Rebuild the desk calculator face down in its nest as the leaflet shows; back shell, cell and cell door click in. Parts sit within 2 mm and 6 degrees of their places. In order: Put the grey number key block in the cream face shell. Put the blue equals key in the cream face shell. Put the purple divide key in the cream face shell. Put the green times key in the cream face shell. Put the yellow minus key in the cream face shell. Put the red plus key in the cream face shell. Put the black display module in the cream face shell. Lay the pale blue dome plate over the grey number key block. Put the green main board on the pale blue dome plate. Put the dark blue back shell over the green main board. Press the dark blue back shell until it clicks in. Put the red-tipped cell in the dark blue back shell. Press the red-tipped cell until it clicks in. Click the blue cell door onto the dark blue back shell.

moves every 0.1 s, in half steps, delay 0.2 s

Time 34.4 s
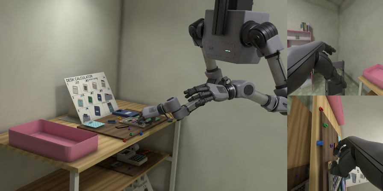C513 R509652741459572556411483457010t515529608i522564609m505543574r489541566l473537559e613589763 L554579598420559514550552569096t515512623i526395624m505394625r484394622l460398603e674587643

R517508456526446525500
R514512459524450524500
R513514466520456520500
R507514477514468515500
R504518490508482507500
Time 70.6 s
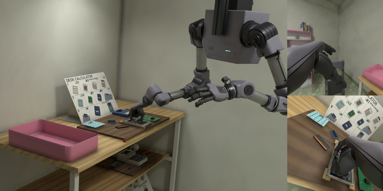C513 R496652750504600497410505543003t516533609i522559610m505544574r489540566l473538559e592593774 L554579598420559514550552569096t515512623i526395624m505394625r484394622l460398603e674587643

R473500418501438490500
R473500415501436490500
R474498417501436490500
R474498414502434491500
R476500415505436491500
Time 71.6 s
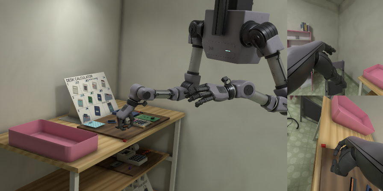C513 R483652706515597519426523436003t516533609i522559610m505544574r489540566l473538559e569597745 L554579598420559514550552569096t515512623i526395624m505394625r484394622l460398603e674587643

R488508453504462495500
R494514473503480497500
R498514490501492498500
hold
R499504502
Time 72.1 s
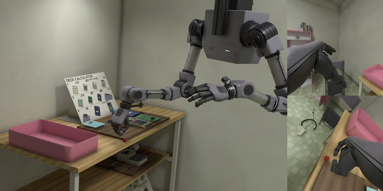C513 R481655697513596525444528422003t516533609i522559610m505544574r489540566l473538559e560594735 L554579598420559514550552569096t515512623i526395624m505394625r484394622l460398603e674587643

hold
hold
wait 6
R504506498499500502500
R508514497497500503500
R514526496496500505500
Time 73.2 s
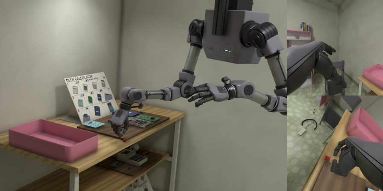C513 R481655697512596524444527422003t516533609i522559610m505544574r489540566l473538559e561594735 L554579598420559514550552569096t515512623i526395624m505394625r484394622l460398603e674587643

R514532496496500505500
R510530498
R504522498
R498510499
R500504500
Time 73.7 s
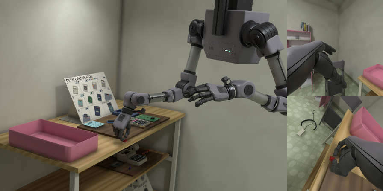C513 R483662696510597522443524421003t516533609i522559610m505544574r489540566l473538559e563595736 L554579598420559514550552569096t515512623i526395624m505394625r484394622l460398603e674587643

R502504501
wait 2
Rt500503500i500497500
R502500501t500504500i500495500
hold
Rt500503500i500495500
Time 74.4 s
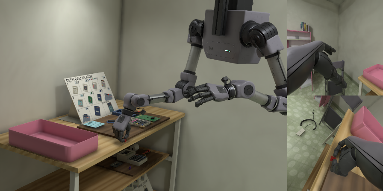C513 R483662696510597522443524421000t516536608i522556610m505544574r489540566l473538559e563595736 L554579598420559514550552569096t515512623i526395624m505394625r484394622l460398603e674587643

Rt500503500i500495500
hold
R500502500t500501499i500498498
Rt501504497i500496496m500500498r500501498l500500498
Rt501507496i500494495m500500497r500500497
Rm500500497r500500497l500500497
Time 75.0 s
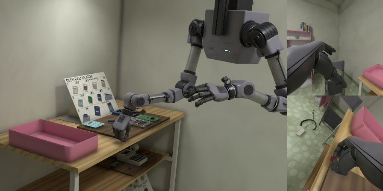C513 R483662696510597522443524421000t516537608i521553610m505544574r489540566l473538559e563595736 L554579598420559514550552569096t515512623i526395624m505394625r484394622l460398603e674587643

Ri499493496m500500497r500500497
Rm500500497r500500497l500500498
R500500500m500500497r500500497l500500498
R500492497m500500497r500500497l500500498
R500480497
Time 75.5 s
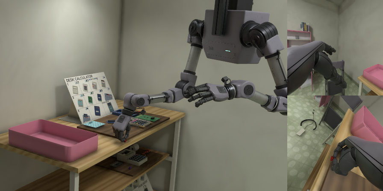C513 R483663696510597522443524421000t516537608i521553610m505544569r489540561l473538556e563595736 L554579598420559514550552569096t515512623i526395624m505394625r484394622l460398603e674587643

R498462499t501508496m500500497r500501498l500501498
R500448506498504499500
R509450532497524500500m500500497r500501498l500501498
R522462564495546503500
R529482586495562503500
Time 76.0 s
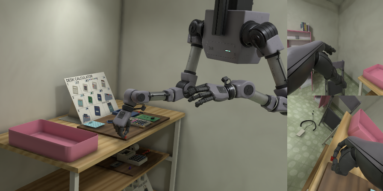C513 R483654697510597521441523423000t515537608i521553610m505544564r488541557l473539553e566596738 L554578598420559514550552569096t515512623i526395624m505394625r484394622l460398603e674587643

R529494591495566503500m500501499r500502499l500501499
R526498592493568505500
R528500593495568506500
R531502590496568505500
R531502590496568505500
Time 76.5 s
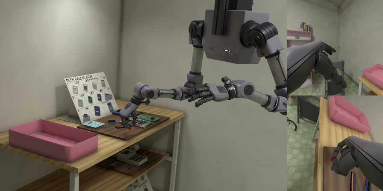C513 R490650719515599508408517465000t515537608i521553610m505545562r488543555l472540551e582597756 L554579598420559514550552569096t515512623i526395624m505394625r484394622l460398603e674587643

R531502590498566506500
R531502590499566507500
R532500588499568507500
R529500586499566507500
R525504578500560506500
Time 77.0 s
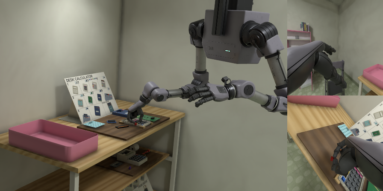C513 R498650742511599497404512525000t515537608i521553610m505545562r488543555l472540551e593593772 L554579598420559514550552569096t515512623i526395624m505394625r484394622l460398603e674587643

R522508564500550506500
R514516539500532503500
R508520518502514501500
R502518504
R500512500
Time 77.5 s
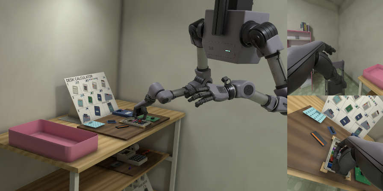C513 R504652758504600492422508562000t515537608i521553610m505545562r488543555l472540551e596590779 L554579598420559514550552569096t515512623i526395624m505394625r484394622l460398603e674587643

hold
R498502499
R498502499
hold
hold
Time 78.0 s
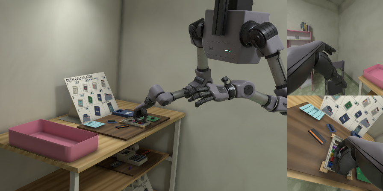C513 R504655758504600493423507563000t515537608i521553610m505545562r488543555l472540551e596591778 L554579598420559514550552569096t515512623i526395624m505394625r484394622l460398603e674587643

hold
R499502502500502500500
R499504502498504499500
R499504502
R499504502
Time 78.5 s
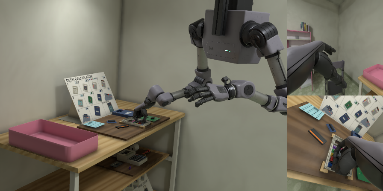C513 R503655758504600493423508564000t515537608i521553610m505545562r488543555l472540551e595591778 L554579598420559514550552569096t515512623i526395624m505394625r484394622l460398603e674587643

R500506500
R500508500
R500508500
R500506500
R500504500
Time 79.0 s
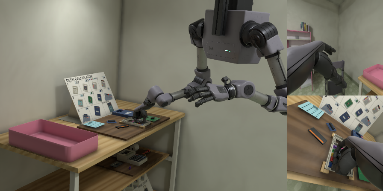C513 R503657758504600492424508564000t515537608i521553610m505545562r488543555l472540551e595591778 L554579598420559514550552569096t515512623i526395624m505394625r484394622l460398603e674587643

hold
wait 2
Rt501504498i500496498
Rt500499500i500499500
R500498500i500501500
R500496500t500499500
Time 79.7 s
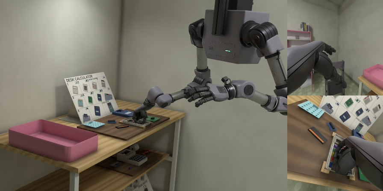C513 R503657758504600492424508564000t515537608i521553610m505545562r488543555l472540551e595591778 L554579598420559514550552569096t515512623i526395624m505394625r484394622l460398603e674587643

R500488500t500498500i500503500m500500501r500499501l500500501
R500480500500496500500t500495500i500507500m500499505r500498505l500499504
R494478498500482500500t500492500i501509500m500498507r500497506l500499504
R487482494502464501500t500490501i501511500m500498508r500498507l500499505
R481488491502446501500t500489500i501511500m500500506r500499505l500499504
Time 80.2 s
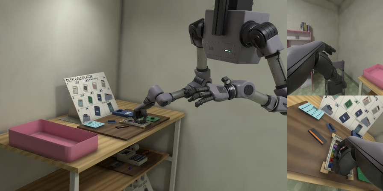C513 R503654758504600493422508562003t515533608i522558610m505544565r488541559l473539553e595590780 L554579598420559514550552569096t515512623i526395624m505394625r484394622l460398603e674587643

R477494490500436503500t500491501i501508500m500501504r500500504l500499504
R474498491500430503500t500496500
R474498491500430503500i500502500m500500502
R475498489500428503500
R475500489499428502500
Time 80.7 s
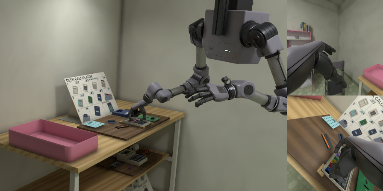C513 R497652756506600497401506508022t515521609i523571610m505544574r489540566l473538559e591586791 L554579598420559514550552569096t515512623i526395624m505394625r484394622l460398603e674587643

R475500492499430502500
R474500491499428502500
R474500491499428502500
R472498489497428503500
R472498489497430503500
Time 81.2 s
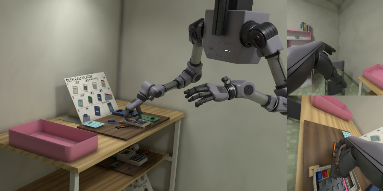C513 R491652754505600501413505451021t515521609i523572610m505543574r489540566l473538559e577580802 L554579598420559514550552569096t515512623i526395624m505394625r484394622l460398603e674587643

R474500491499430502500
R475500489498428499500
R474498491497428500500
R474498491497428500500
R475500489497428500500
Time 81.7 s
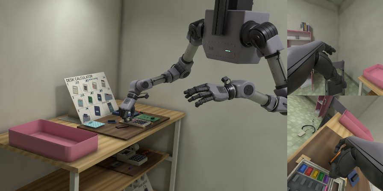C513 R484652751502600502460503409021t515521609i523572610m505543574r489540566l473538559e559577803 L554579598420559514550552569096t515512623i526395624m505394625r484394622l460398603e674587643

R474500488497428500500
R474498488498430499500
R477498490498436499500
R481500491498444499500
R488502495500462500500
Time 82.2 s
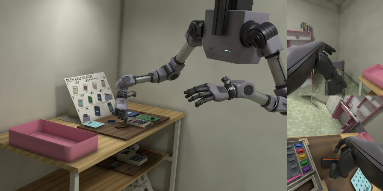C513 R478652748500600501523501403021t515521609i523572610m505543574r489540566l473538559e542580787 L554579598420559514550552569096t515512623i526395624m505394625r484394622l460398603e674587643

R494502495501476498500
R497502497
R498502499
R500502500500500500500
hold
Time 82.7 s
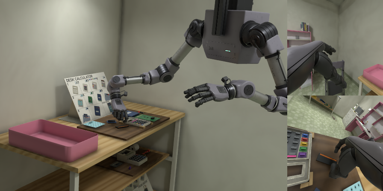C513 R475653747500600500546500411021t515521609i523572610m505543574r489540566l473538559e536581779 L554579598420559514550552569096t515512623i526395624m505394625r484394622l460398603e674587643

R500500500
hold
hold
R503506503
R506514502
R509524502500498500500
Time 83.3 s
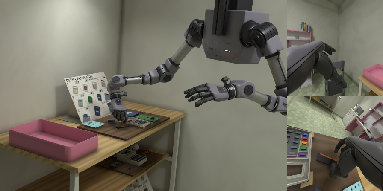C513 R475653747500600500546500411021t515521609i523572610m505543574r489540566l473538559e536581779 L554579598420559514550552569096t515512623i526395624m505394625r484394622l460398603e674587643

R510532504
R507528501
R503520500
R499510502
hold
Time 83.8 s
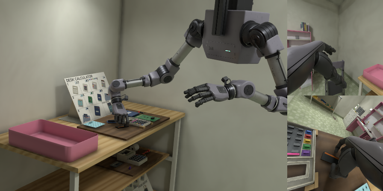C513 R477660748500600500547500412021t515521609i523572610m505543574r489540566l473538559e536582776 L554579598420559514550552569096t515512623i526395624m505394625r484394622l460398603e674587643

R500502500
hold
hold
hold
Rt501504500i500496500
Rt500506500i499495500
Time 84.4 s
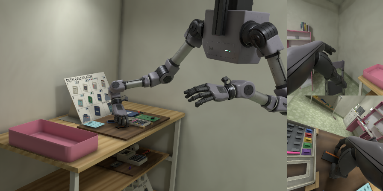C513 R477660748500600500547500412021t515521609i523572610m505543574r489540566l473538559e536582776 L554579598420559514550552569096t515512623i526395624m505394625r484394622l460398603e674587643

Rt500505500i499495500
Ri500495500
Ri499495500
Rt500501500i499495500
Rt500498500i500499500
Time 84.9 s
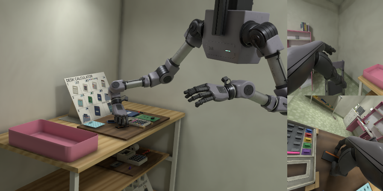C513 R477660748500600500547500412012t515527609i522564610m505543574r489540566l473538559e536582776 L554579598420559514550552569096t515512623i526395624m505394625r484394622l460398603e674587643

Rt501502498i500497498m500500499l500500499
Rt501506497i500495496m500500497r500500497l500500497
Rt501510497i499491496
R500494500t501509497m500500497r500500497l500500498
R500486500m500500497r500500497l500500498
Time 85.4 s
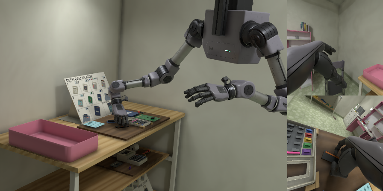C513 R477660748500600500547500412012t515526609i522563610m505544572r489540563l473538557e536582776 L554579598420559514550552569096t515512623i526395624m505394625r484394622l460398603e674587643

R500474503500504500500m500500497l500500498
R500462506500510500500m500500497r500500497l500500498
R504460511500526500500
R507472517500546500500m500500497r500501497l500501498
R510486522500560500500
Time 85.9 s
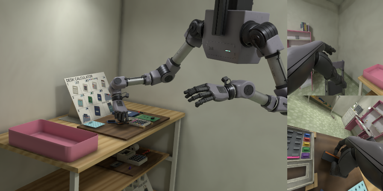C513 R477653749500600500539500408012t515526609i522563610m505544568r489540559l473538554e540580784 L554578598420559514550552569096t515512623i526395624m505394625r484394622l460398603e674587643

R510494525500568500500m500500497r500501498l500501498
R507498525497568500500
R507498525497568500500
R509500526499568502500m500501498r500501499l500501499
R509502526500570503500
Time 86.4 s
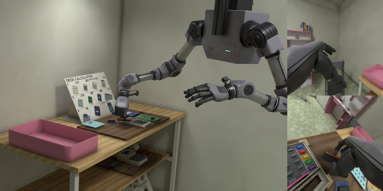C513 R479651755501600501482501402012t515526609i522563610m505544564r488541557l473539552e552573804 L554579598420559514550552569096t515512623i526395624m505394625r484394622l460398603e674587643

R509502526499570502500
R510500525499568502500
R509500523500568503500
R509500523500566503500
R507502525502568501500
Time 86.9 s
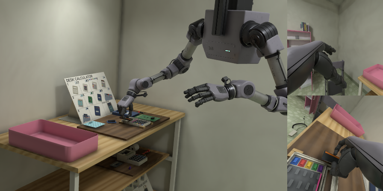C513 R482651762501600500428501431013t515526609i522563610m505545562r488542556l472540551e566571811 L554579598420559514550552569096t515512623i526395624m505394625r484394622l460398603e674587643

R507502525502568501500
R509502526502570501500
R509502526502570501500
R508502528502570501500
R508502528502570501500
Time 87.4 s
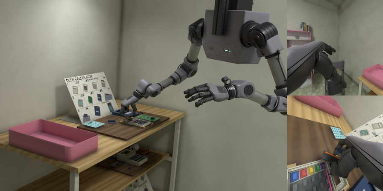C513 R484651768501600500401501485013t515526609i522563610m505545562r488542556l472540551e578576807 L554579598420559514550552569096t515512623i526395624m505394625r484394622l460398603e674587643

R509502526502568501500
R509502526502570501500
R507504525503566500500
R506506521503558500500
R505508515503542500500
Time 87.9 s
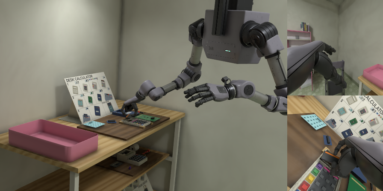C513 R487651775500600499411500545013t515526609i522563610m505545562r488542556l472540551e581583798 L554579598420559514550552569096t515512623i526395624m505394625r484394622l460398603e674587643

R505512510501526498500
R503514505501512498500
R499512502
R499508502
R500504500
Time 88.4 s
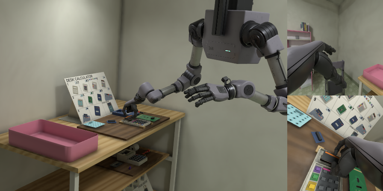C513 R487654777500600500423500563013t515526609i522563610m505545562r488542556l472540551e580586793 L554579598420559514550552569096t515512623i526395624m505394625r484394622l460398603e674587643

R500502500
hold
hold
R500504500497498500500
R500506500494496500500
R500508500
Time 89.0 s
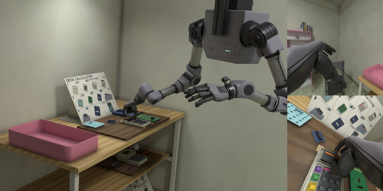C513 R487654777500600500422500563013t515526609i522563610m505545562r488542556l472540551e580586793 L554579598420559514550552569096t515512623i526395624m505394625r484394622l460398603e674587643

R500506500
R500508497
R500506500
R500504500
R499502502
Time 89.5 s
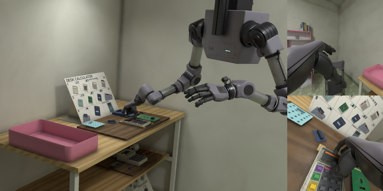C513 R487656777500600498421501562013t515526609i522563610m505545562r488542556l472540551e580586793 L554579598420559514550552569096t515512623i526395624m505394625r484394622l460398603e674587643

R500502500
hold
hold
R500500500t501504499i500495498
Rt500499500i500499500
R500498500i500501500
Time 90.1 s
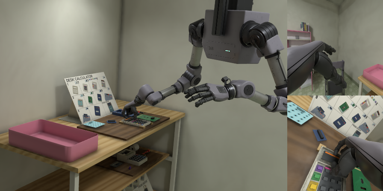C513 R487657777500600498421501562013t515526609i522563610m505545562r488542556l472540551e580586793 L554579598420559514550552569096t515512623i526395624m505394625r484394622l460398603e674587643

R500496500
R500488500t500499500i500503500m500500501r500500501l500500501
R496482499t501500500i500503500m500499506r500499505l500499504
R478480492t500501500m500500507r500499505l500499504
R456482480t500502500m500500506r500499505l500499505
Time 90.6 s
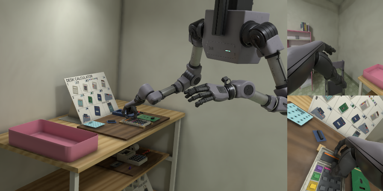C513 R487655777500600498421501562015t515525609i523565610m505544564r488542558l472539552e580585794 L554579598420559514550552569096t515512623i526395624m505394625r484394622l460398603e674587643

R431486467m500500506r500499505l500499504
R415492461r500499505l500499504
R405496457502502501500
R400496456m500500501
R402496455m500500501
